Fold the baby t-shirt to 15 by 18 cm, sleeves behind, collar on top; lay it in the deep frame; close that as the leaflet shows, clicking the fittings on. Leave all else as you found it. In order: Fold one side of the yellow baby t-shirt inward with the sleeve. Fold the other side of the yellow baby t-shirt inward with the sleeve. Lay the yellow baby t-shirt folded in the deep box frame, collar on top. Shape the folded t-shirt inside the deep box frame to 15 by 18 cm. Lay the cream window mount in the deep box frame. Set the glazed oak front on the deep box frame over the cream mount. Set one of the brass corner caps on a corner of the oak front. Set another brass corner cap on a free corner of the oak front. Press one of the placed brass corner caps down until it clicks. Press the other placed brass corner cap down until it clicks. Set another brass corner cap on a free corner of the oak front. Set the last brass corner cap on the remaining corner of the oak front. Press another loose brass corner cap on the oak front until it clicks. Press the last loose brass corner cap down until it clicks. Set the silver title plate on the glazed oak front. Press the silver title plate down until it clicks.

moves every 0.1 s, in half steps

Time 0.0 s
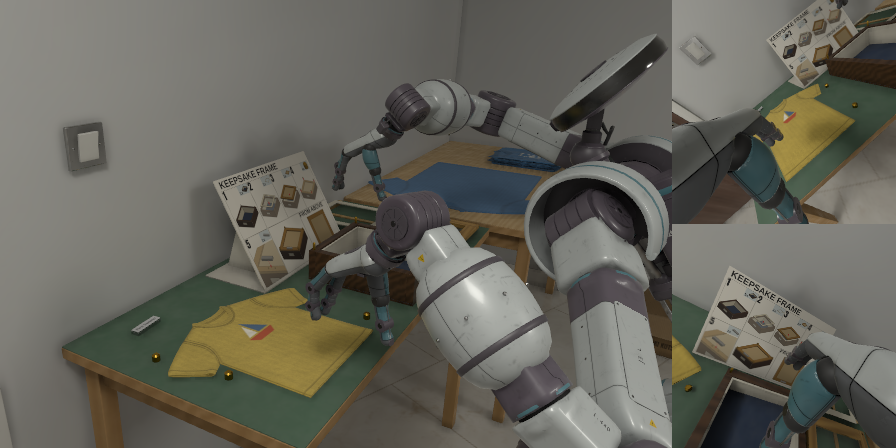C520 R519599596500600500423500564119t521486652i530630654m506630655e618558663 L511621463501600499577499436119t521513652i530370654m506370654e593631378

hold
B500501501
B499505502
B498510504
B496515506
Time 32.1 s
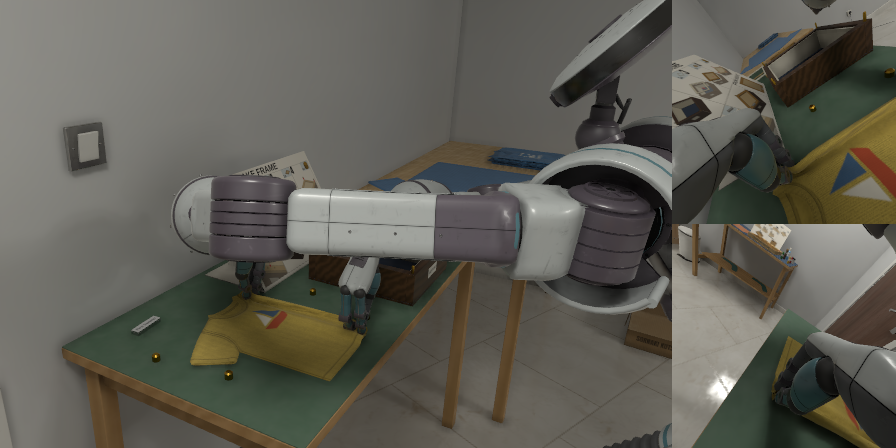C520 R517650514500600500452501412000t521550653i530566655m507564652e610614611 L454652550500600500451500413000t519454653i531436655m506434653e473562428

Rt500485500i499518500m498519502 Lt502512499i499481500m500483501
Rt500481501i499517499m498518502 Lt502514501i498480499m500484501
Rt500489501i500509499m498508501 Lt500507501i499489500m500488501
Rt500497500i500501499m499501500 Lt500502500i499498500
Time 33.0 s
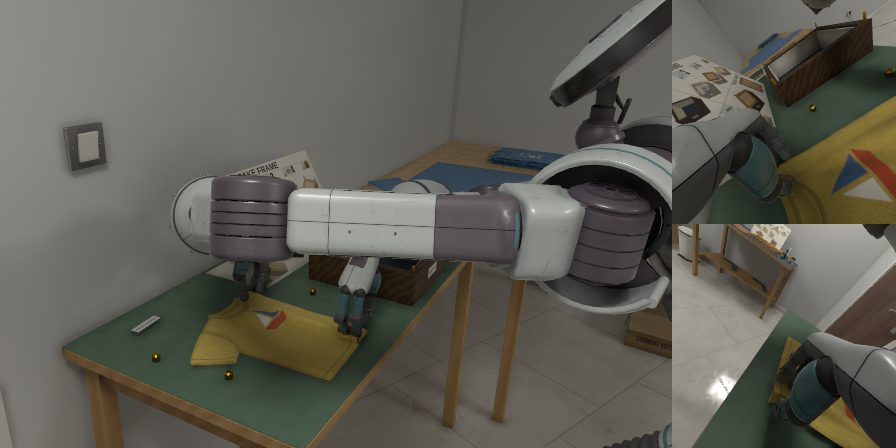C520 R517651514500600500452501412027t521534653i530582655m505581654e610614611 L454652550500600500451500413029t522466653i530419655m506414655e473562428

Lm500505500
hold
hold
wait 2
R499478498 L499480498
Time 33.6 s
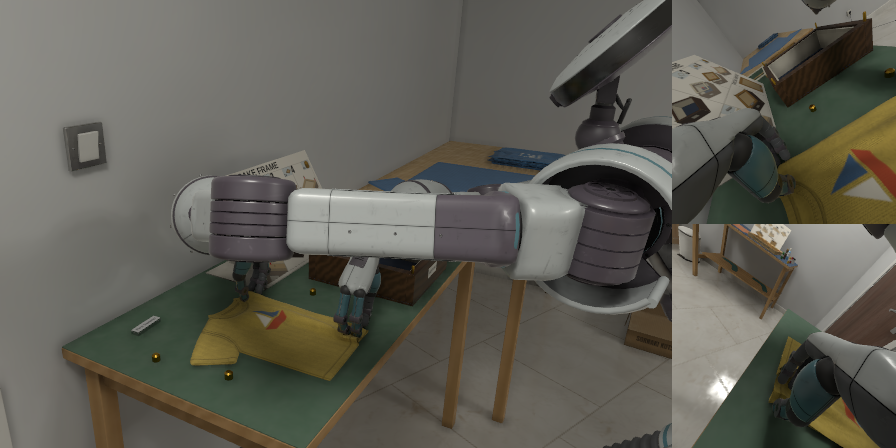C520 R517651514500600500452501412027t521534653i530581655m505581654e610614611 L454652550500600500451500413027t522465653i530419655m506418655e473562428

R499460498 L498460497
R497452495e486472505 L497452495
R496464491e484476502 L498462490e501490484
R490470483 L490470483
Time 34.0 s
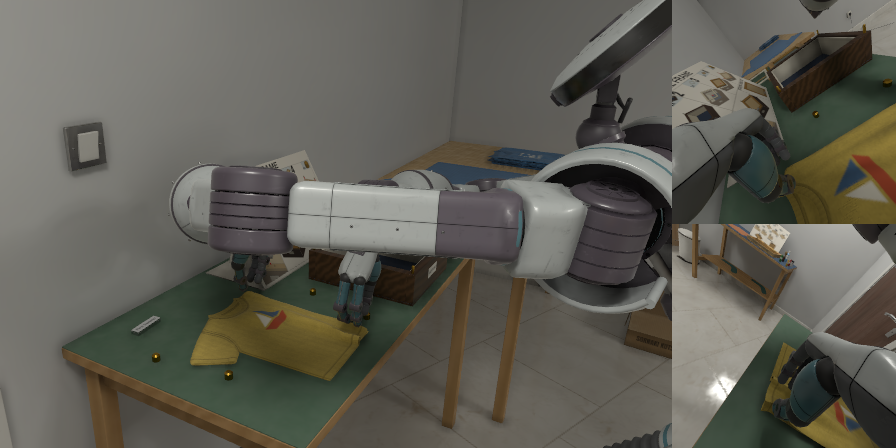C520 R516642513500600500452500412027t521534653i530581655m505581654e607609612 L454644549500600500451500413027t522465653i530419655m506418655e474558426

R486474473 L486476473
R479476463 L480476465
R477478457 L478478459
R475482454 L474482452
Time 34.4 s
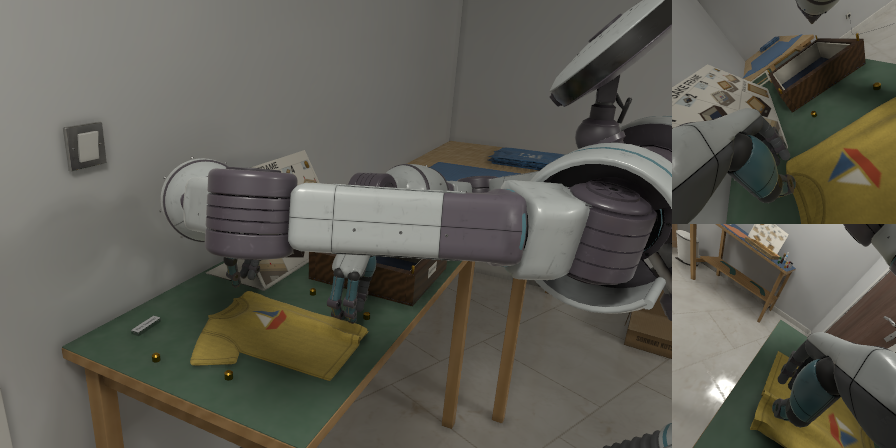C520 R512638506501600500452501412027t521534653i530581655m505581654e600607608 L450639542500600500452500413027t522465653i530419655m506418655e474557420

R475486454 L474486452
R476492456 L473492455
R477496457 L476496458
R477500460 L477500460
